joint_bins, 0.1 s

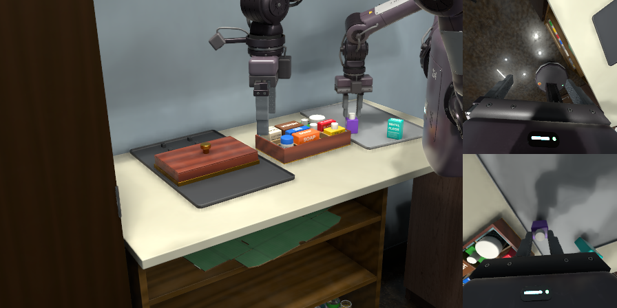R joints 23 122 -50 108 -58 21 -8, 280 -572 72, 0 0 -100, -98 -22 0, 31. L joints 159 27 -140 96 -81 55 135, 464 227 330, 0 0 -100, 0 -100 0, 110. Torso joints 703. Base. Camera 345 1234 682, 17 -91 -39, -99 -17 -4

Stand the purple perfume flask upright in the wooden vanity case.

128 128 128 128 128 128 128 65 128 128 128 128 128 128 128 255 128 128 128 128
